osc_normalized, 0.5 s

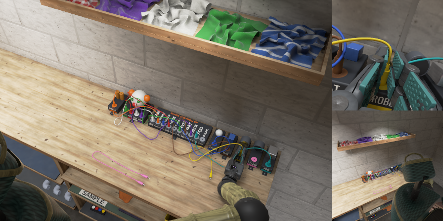R 857 -611 915, 99 -12 2, -12 -99 1, 11. Camera -117 -545 2249, 63 22 -75, 33 -95 0

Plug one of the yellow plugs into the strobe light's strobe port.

[0.004, -0.001, 0.052, 0.000, 0.000, 0.000, 1.00]
